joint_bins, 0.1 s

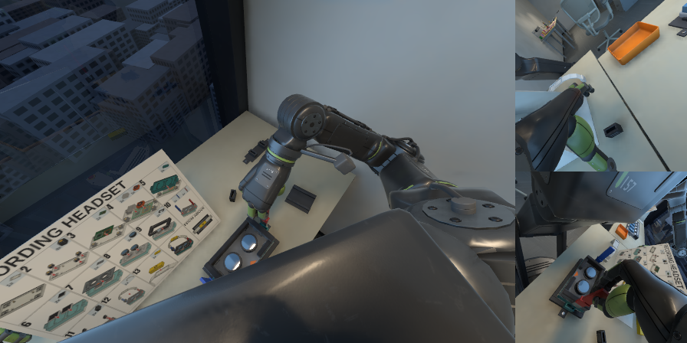R joints 43 42 -43 138 98 -91 -37, 228 -91 208, 1 1 -100, -52 85 1, 2, tips 15 37 124, 23 55 125, 6 54 125, -10 42 58, -22 41 52. L joints 47 88 -74 84 106 -96 -159, 229 542 76, 2 0 -100, 88 48 1, 96, tips 15 35 107, 21 -129 108, 4 -130 109, -12 -130 105, -30 -122 87. Torso joints 447. Base. Head -20 58. Camera 86 -21 622, 50 -18 -85, -34 -94 0

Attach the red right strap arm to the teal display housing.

124 129 126 126 126 129 119 0 128 128 128 128 128 128 128 128 128 128 128 128 128 128 128 128 128 128 128 128 128 128 255 128 128 128 128 128 128 128 128 128 128 128 128 128 128 128 128 128 128 128 128 128
